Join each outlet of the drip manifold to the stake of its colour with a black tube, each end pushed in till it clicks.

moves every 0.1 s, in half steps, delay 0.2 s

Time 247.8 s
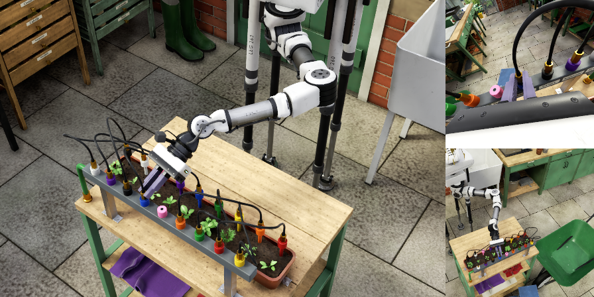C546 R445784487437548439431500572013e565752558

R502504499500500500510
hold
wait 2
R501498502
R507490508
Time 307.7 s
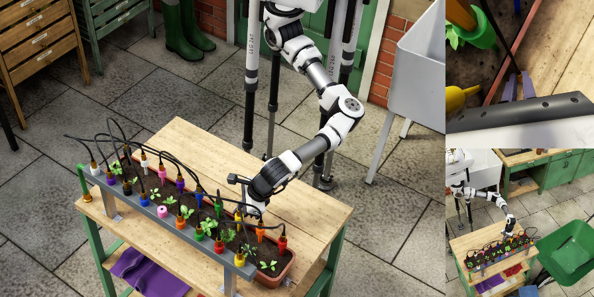C546 R506831505458590507495489599013e590788569

R504490500
R509476499
R515452503498498501500
R514432508498494504500
R507408517495488507500
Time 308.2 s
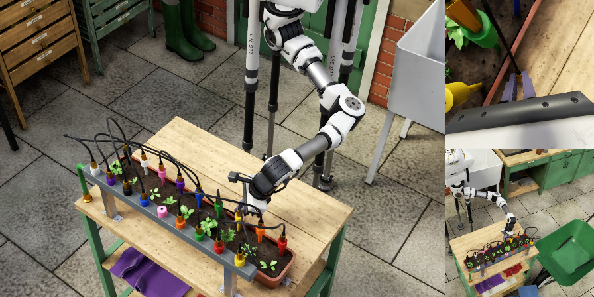C546 R508826505458590507494490599013e591785569

R497392527493482511500
R491380533490478515500e537476520
R488376535488478516500
R487376533489478518500
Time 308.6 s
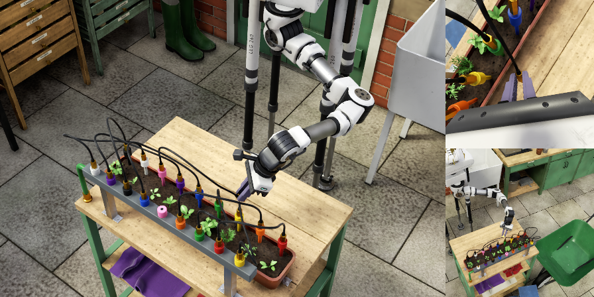C546 R508805510452587497483494598013e598780573

R485380530491478517500
R470386512491476517500
R450396494488476516500
R430406475488476516500
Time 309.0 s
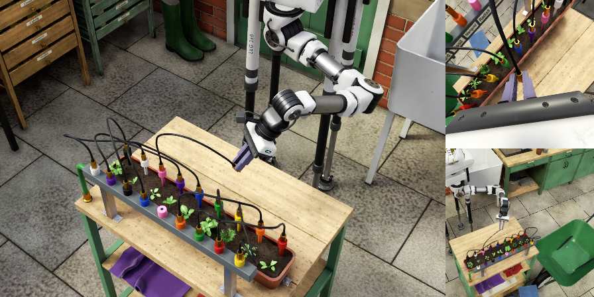C546 R505781515444581482468499595013e603772575

R420416461488478516500
R412432447488478516500
R408448435488476516500
R404470426487474517500
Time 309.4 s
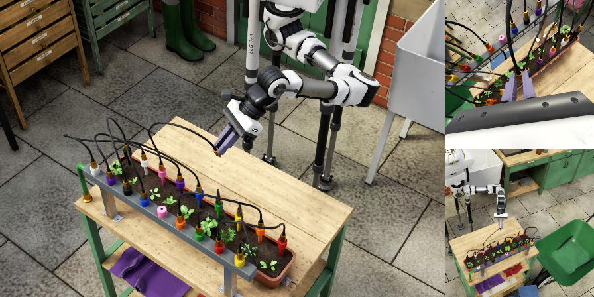C546 R489763508440572466453502588013e594762569

R402488418487474517500e421496463
R405504414487476517500
R409516418489476518500
R425544430488476516500
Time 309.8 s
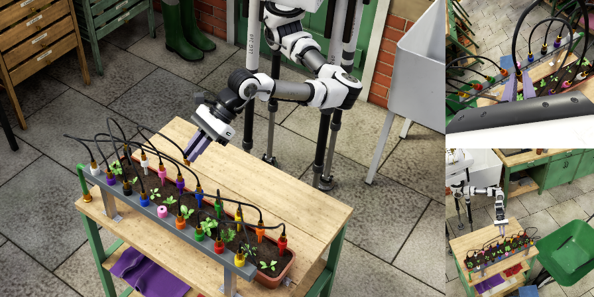C546 R469759492439562450438503579013e578760561

R443568445488478516500
R461574460491482512500
R475562473493486508500
R488536486496492505500
